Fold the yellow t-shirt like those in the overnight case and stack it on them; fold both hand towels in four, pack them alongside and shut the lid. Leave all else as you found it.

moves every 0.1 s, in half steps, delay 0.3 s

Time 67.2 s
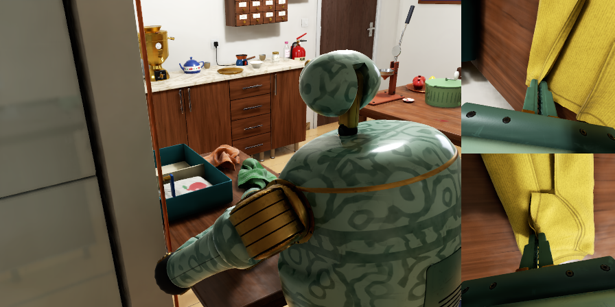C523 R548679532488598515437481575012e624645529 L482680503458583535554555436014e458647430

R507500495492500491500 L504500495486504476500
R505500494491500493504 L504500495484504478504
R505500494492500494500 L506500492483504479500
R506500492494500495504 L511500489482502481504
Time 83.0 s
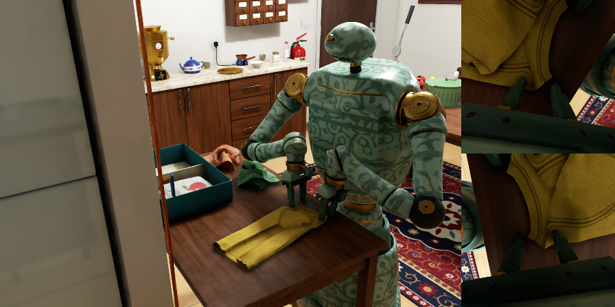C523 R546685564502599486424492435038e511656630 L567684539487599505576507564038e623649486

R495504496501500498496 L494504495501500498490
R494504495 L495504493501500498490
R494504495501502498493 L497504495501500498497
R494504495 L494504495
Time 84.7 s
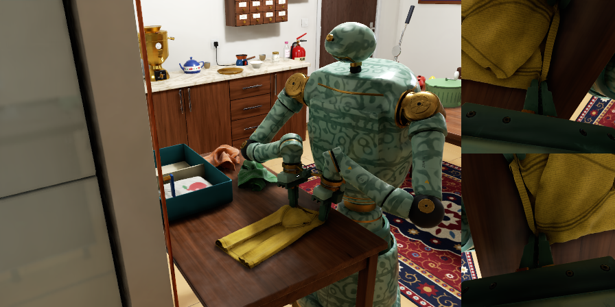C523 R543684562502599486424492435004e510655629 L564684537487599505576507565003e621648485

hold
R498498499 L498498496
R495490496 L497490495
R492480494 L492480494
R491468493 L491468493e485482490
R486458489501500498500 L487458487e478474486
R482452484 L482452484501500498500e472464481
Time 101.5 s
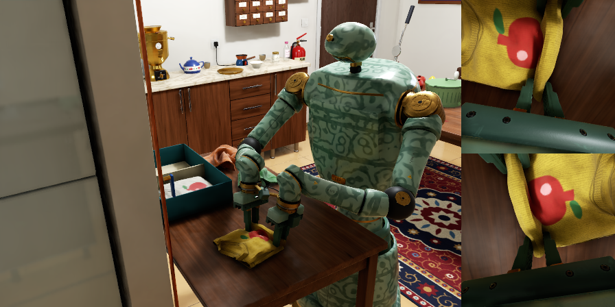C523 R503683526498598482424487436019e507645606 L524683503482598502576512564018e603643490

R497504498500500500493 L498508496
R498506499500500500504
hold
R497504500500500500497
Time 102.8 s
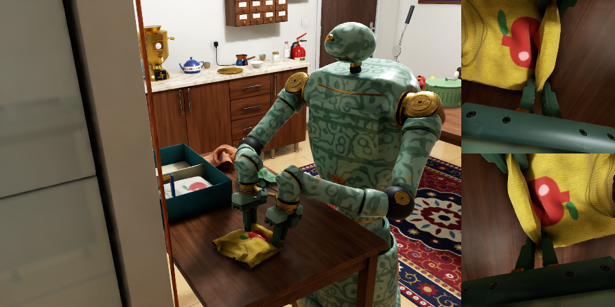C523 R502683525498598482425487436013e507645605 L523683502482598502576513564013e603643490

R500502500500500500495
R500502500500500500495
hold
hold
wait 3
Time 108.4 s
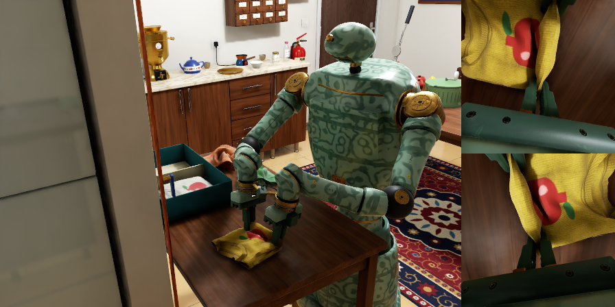C523 R501679524498598482424486436009e505642604 L522679501481598500576514564008e601640489

R481450485495500506500 L482450484492500507500
R480450484494500508500 L481450482494500508500
R478450483493498509500 L479450481494500508500
R479450481493498509500 L479452481493500509500
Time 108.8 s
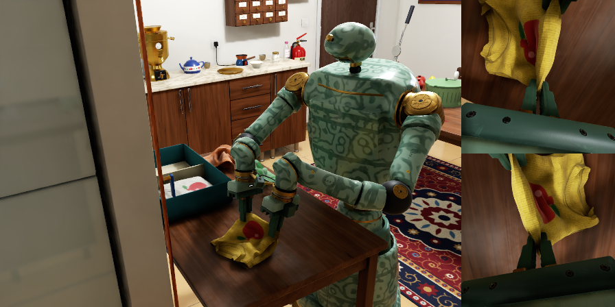C523 R498669521494597478425481437009e502637601 L518669498478598497575519564008e598635486

R479452481493500509500 L479452481493500509500
R479450481493500509500 L479450481491500508500
R480450484493500509500e498480486 L481450482492500507500
R484448488493500509500e497482488 L485450486493500509500e488482499
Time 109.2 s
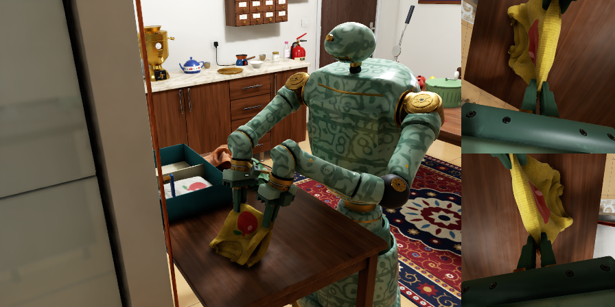C523 R493658517488596474426474438009e500631598 L514658494472596493574526562008e596629485

R489446491493500509500 L492448491493500509500e492486497
R495446496491500511500 L497446498493500509500
R499444502491500511500 L500444500491500511500
R502444504491500511500 L503444502490500510500
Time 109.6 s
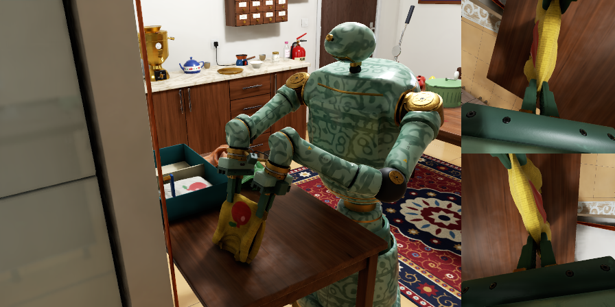C523 R489647514482593469428466439009e499627596 L510647490466593488572534561008e593625484

R505444504493500509500 L505444504491498508500
R505444504493500509500 L503444502493500509500
R503444502491500511500 L503444502493500509500
R505444504491500511500 L506444502493500509500
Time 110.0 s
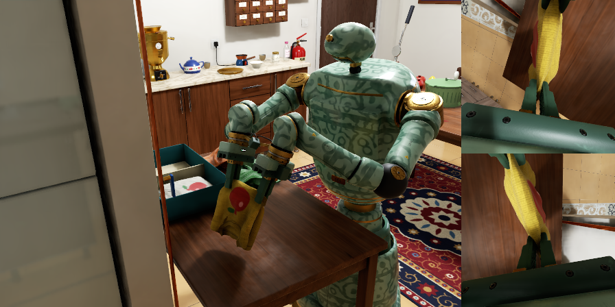C523 R489635514475590463431457442009e497622596 L510635490459590482569543558007e593619482

R503446505491500508500e496480499 L505446504493500509500
R502452504493498509500 L503452502491500508500
R503460502494500508500 L503460502492500507500
R502468501495500506500 L503470500496500505500e496490499
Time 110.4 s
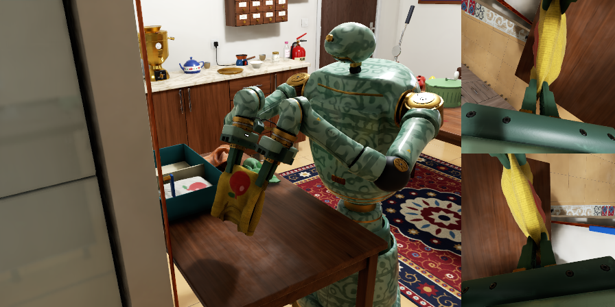C523 R489623514469585458434449445009e495616596 L510623491453585477565551556007e593613480

R502478501496500505500 L502478501498500503500
R502488501 L502488501
hold
hold
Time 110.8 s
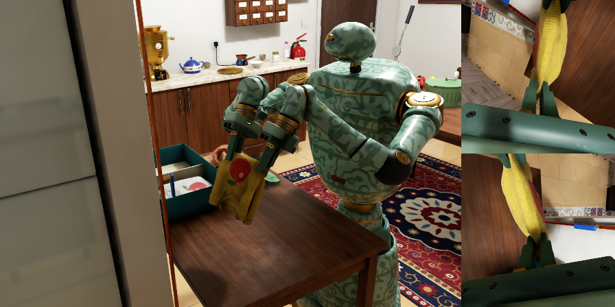C523 R490615515465582455437444446009e494613596 L511616491450582474563556554007e592610480

hold
hold
hold
R500498503
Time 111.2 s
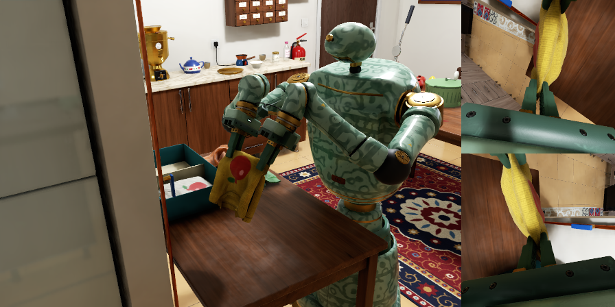C523 R490614515464582455437443447009e494613595 L511615491449582473563557553007e592610479

hold
R500498503
hold
hold
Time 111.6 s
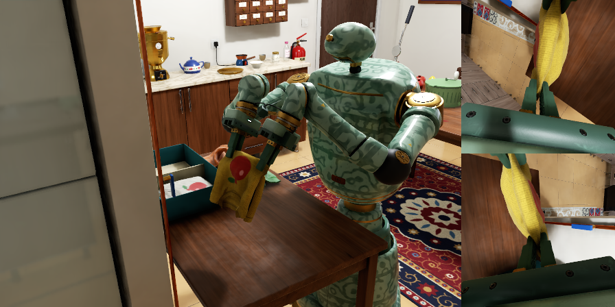C523 R490614515464582455437443447009e494613596 L511615491449582473563557553007e592610479

hold
hold
hold
hold
hold
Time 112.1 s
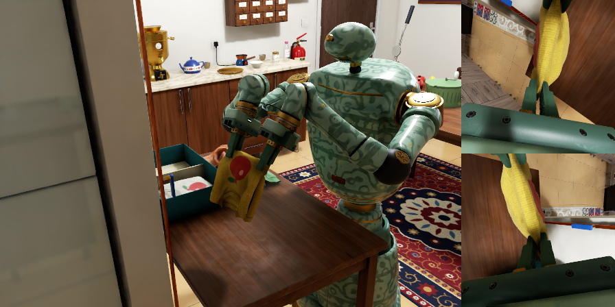C523 R490614515464582455437443447009e494613596 L511615491449582473563557553007e592610479

B500499500
B499494497
L502498501 B498485492
L501498506 B497474488
B496465484
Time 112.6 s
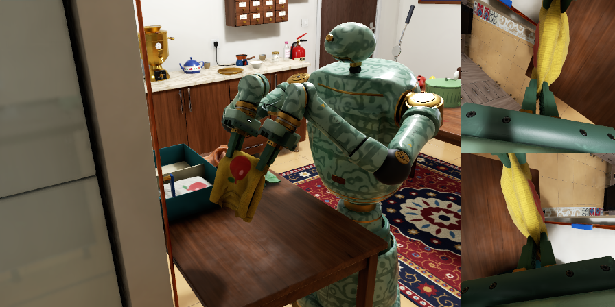C523 R489614516464582455437443447009e493613597 L510615492449582473563557553007e591610480

B494457480
B493451477
B493447475
B493444473
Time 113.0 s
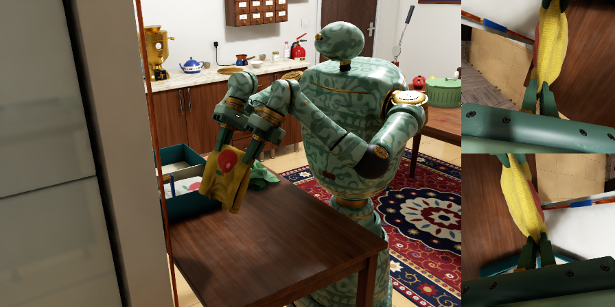C523 R477614535462582457435443450009e485613615 L497615510448582476565557550007e578610494

B492444473
B492446474
B493450476
B495455479
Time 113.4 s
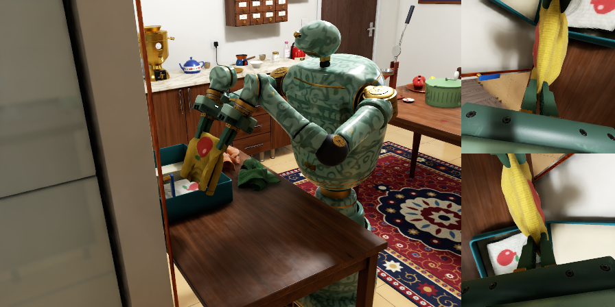C523 R459615567459582460431443455009e474613646 L477615541446582480569557545007e557610518

B496463483
B497473487
B497482491
B499492496
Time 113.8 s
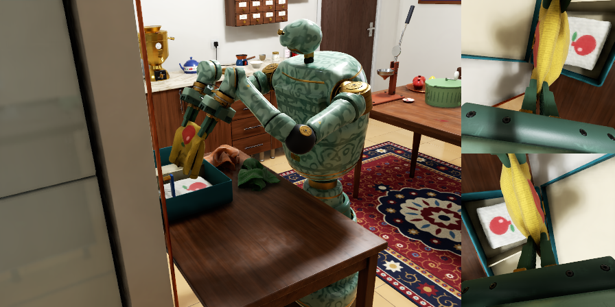C523 R447614594457582462428443460009e467613672 L463615567445582483572557540007e541610539

hold
hold
hold
hold
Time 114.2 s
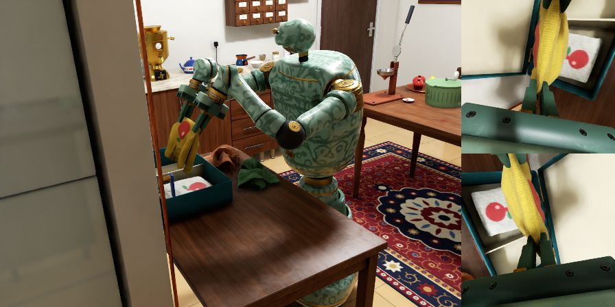C523 R444614601456582463428443461009e465613679 L460614573445582484573557539007e537610544

hold
hold
hold
hold
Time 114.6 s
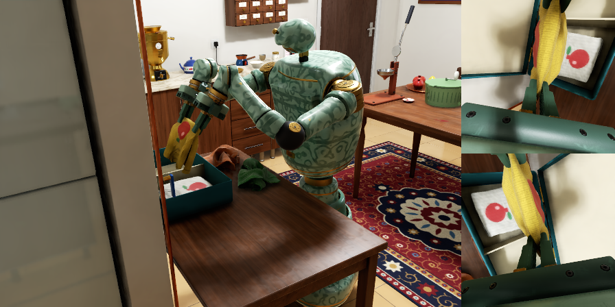C523 R444614600456582463428443461009e465613678 L460615573445582484573557539007e537610544

R502498501
hold
hold
hold
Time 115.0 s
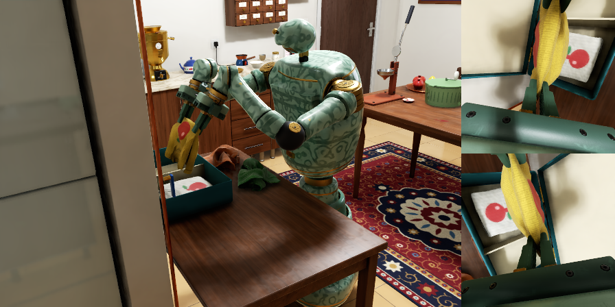C523 R444614600456582463428443461009e465613678 L460615573445582484573557539007e537610544

hold
hold
hold
hold
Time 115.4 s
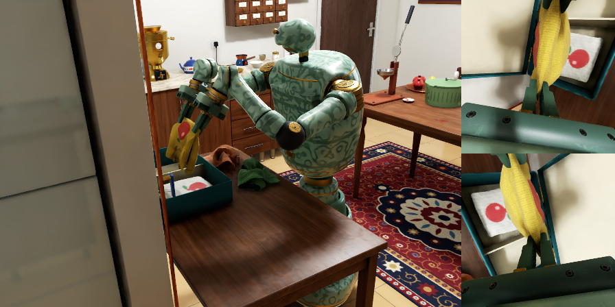C523 R445614600456582463428443461009e465613678 L460615573445582484573557539007e537610544

hold
hold
hold
hold
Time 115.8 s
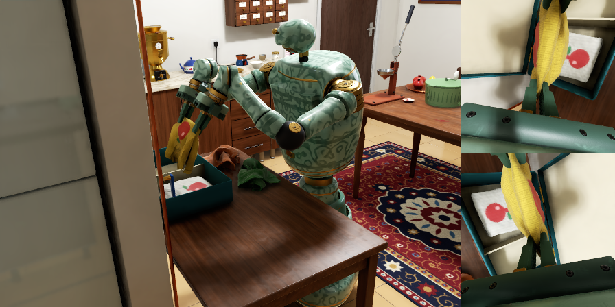C523 R445614600456582463428443461009e465613678 L460615573445582484573557539007e537610544

hold
hold
hold
hold
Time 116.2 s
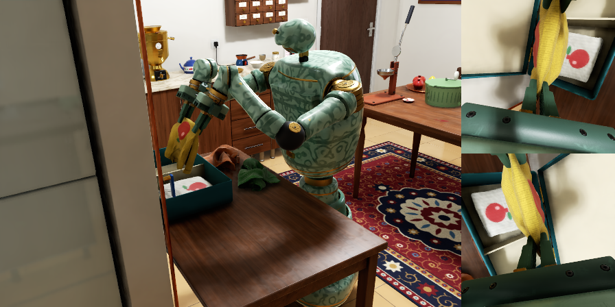C523 R445614600456582463428443461009e465613678 L460615573445582484573557539007e537610544

hold
hold
hold
hold
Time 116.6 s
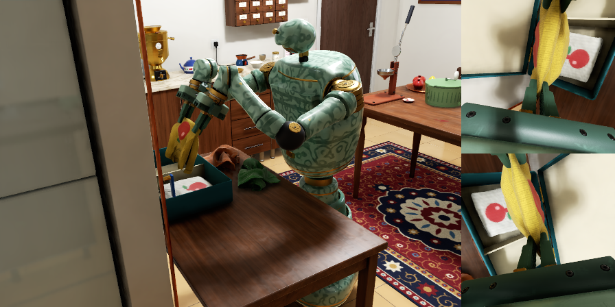C523 R445614600456582463428443461009e465613678 L460615573445582484573557539007e537610544

hold
hold
hold
hold
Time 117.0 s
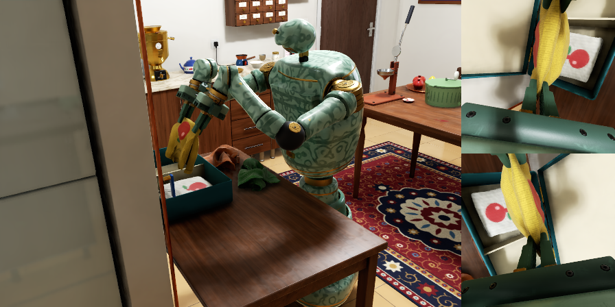C523 R445614600456582463428443461009e465613678 L460615573445582484573557539007e537610544

hold
hold
hold
hold
hold
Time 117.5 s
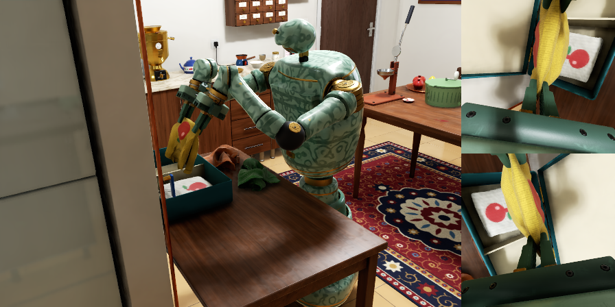C523 R445614600456582463428443461009e465613678 L460615573445582484573557539007e537610544

hold
hold
hold
hold
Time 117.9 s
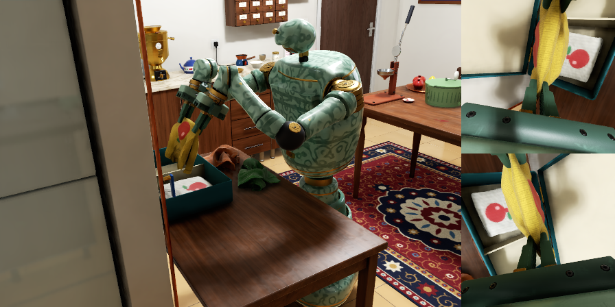C523 R445614600456582463428443461009e465613678 L460615573445582484573557539007e537610544

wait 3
R496502499 L497502498
R492508497 L492508497
R488512493 L488512493
R483516492 L483514489
R479520488 L479520488
R473524486 L474526487
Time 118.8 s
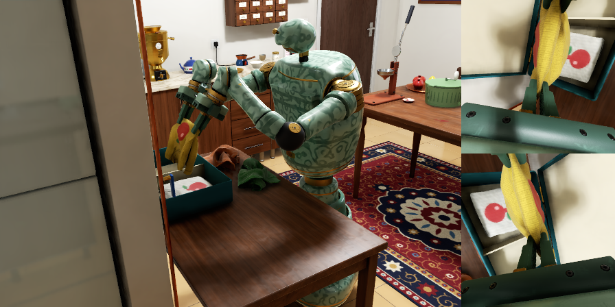C523 R443616600456582463428443461009e466614678 L459616572445582484573557539007e537612545

R471526485 L473526486499500502500
R473526486 L471526485
R473526486 L471524485
R475526486 L473526486
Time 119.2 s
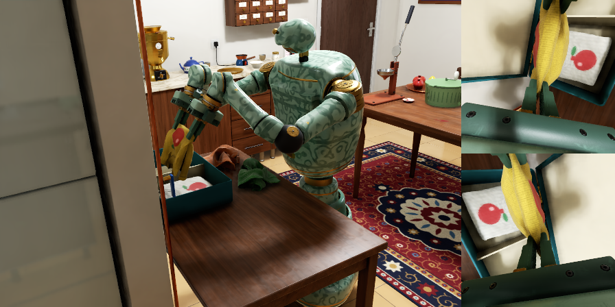C523 R438621597456582463427443461009e468617676 L453621569445582484573556539007e536615547

R479528488 L479530488
R485532490 L486532492
R491536495497502500500 L491536495
R494540498 L494540498
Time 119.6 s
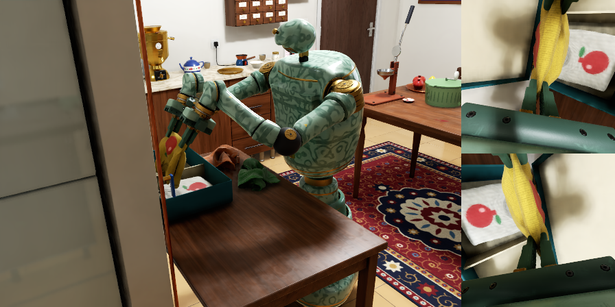C523 R432627594456582463427443461009e469619675 L447627566445582484573557539007e535618549

R502540501 L500540500
R508536503 L508538503
R515534507500500500500 L515536507
R520534510501500498500 L520534510501500498500
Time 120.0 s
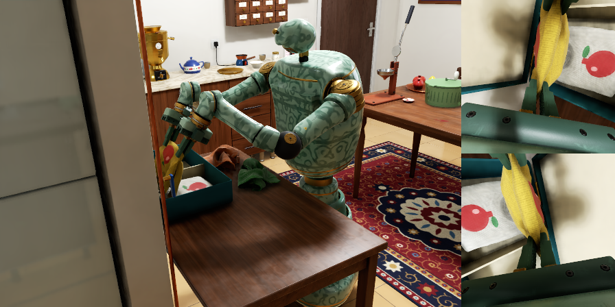C523 R430636593456582463427443462009e470624676 L445636565444582484572557539007e537622550

R522534514 L521532512
R520534513500500497500 L523532513500502497500
R520530510 L520530510500502497500
R517522508501502498500 L517524508501500498500
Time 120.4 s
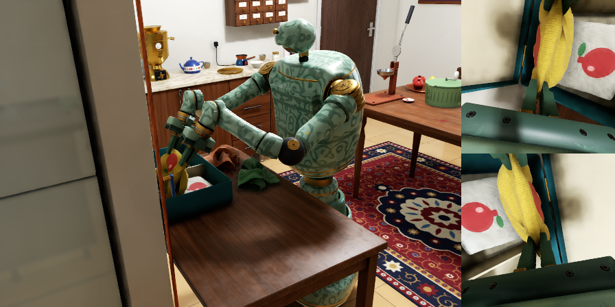C523 R433644594456582463427444461009e471629679 L448644567445582484573556539007e540628549

R512516507 L512516507
R509512505 L509512505501500498500
R505506504500500500500
L502500501
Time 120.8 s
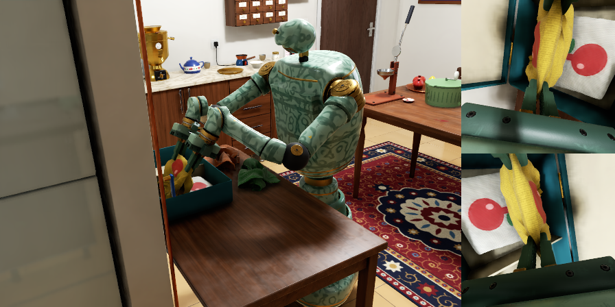C523 R437650596458583464426445461009e473633681 L452650569446583485574555539007e543631549

hold
hold
hold
R500498500
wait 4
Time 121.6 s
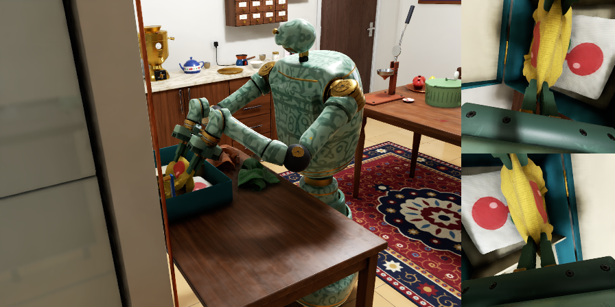C523 R438651597458583464426446461009e473634682 L453651569447583486574554539007e543632549

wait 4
R505500504 L506500502
R511502506500500497500 L513502505501500498500
R517504511501500496500 L518504509501500496500
R523504513502500497500 L524506511501500496500
R529508515504502495500 L529508515502500494500
R534510519503502492500e507516508 L535510517503500492500
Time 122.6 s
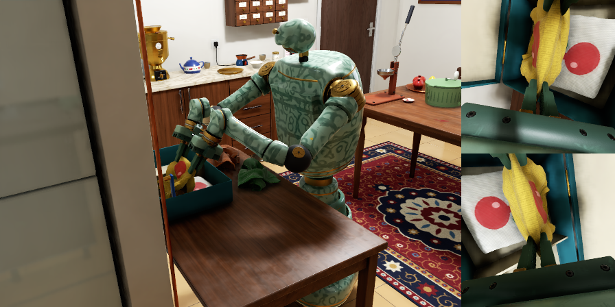C523 R440652598460584464425447460009e473634683 L455652570448584486575553540007e544632548

R535510520503500492500 L534510519503500492500
R531512519503500492500 L532512517503500492500
R526520515505500491500 L527520514506500489500
R521526512506500489500 L521526512507500488500e505512507
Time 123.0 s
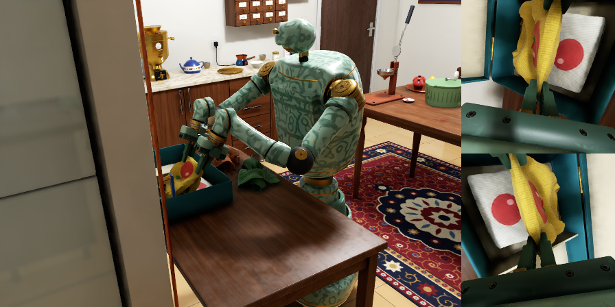C523 R446654601463587466423451459009e474637685 L461654574452587488577549541007e546634547

R518530509507502488500 L518528509507500488500
R518530509507502488500 L518530509507500488500
R517528508507500488500 L517530508505500487500
R512524507507500488500 L512526507505502487500
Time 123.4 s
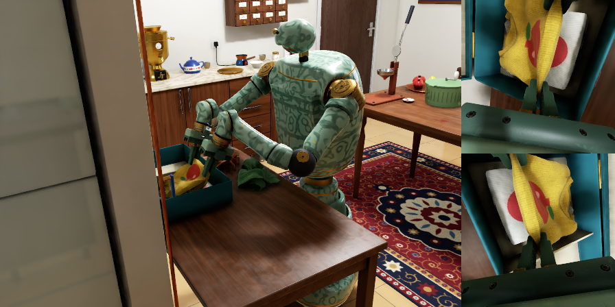C523 R451660604470591470419459457009e475639686 L466659576459591492581540543007e548636548

R506522505507500488500 L506520505506502489500
R505518504507500488500 L506518502506500489500
R505518504507500488500 L506518502507500488500
R503516502506500489500 L503516502507500488500
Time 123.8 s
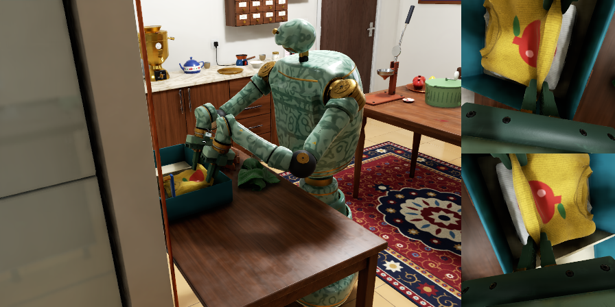C523 R454666605479594475416469455009e476640686 L469666578467594496584531544007e548637548

R503514502505500491500 L503514502506500489500
R502512501505500491500 L504512501503500492500
R503510500503502492500 L503510500502500494500
R503506500 L502508501502500494500
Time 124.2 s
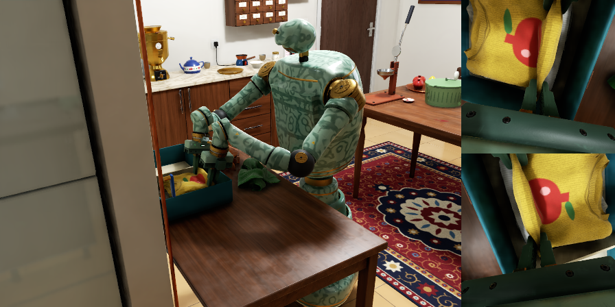C523 R455669606487597479414478454008e476639684 L470669578476597501586521546007e546637550

R502504501501500498500
L502500501
R502498501501500498500
hold
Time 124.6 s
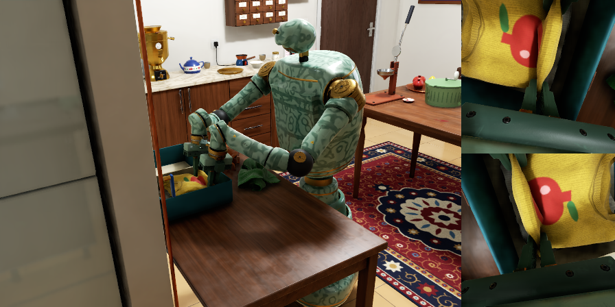C523 R455671606490598481413482454008e476639683 L470671578479598502587517546007e546637550

hold
hold
hold
hold
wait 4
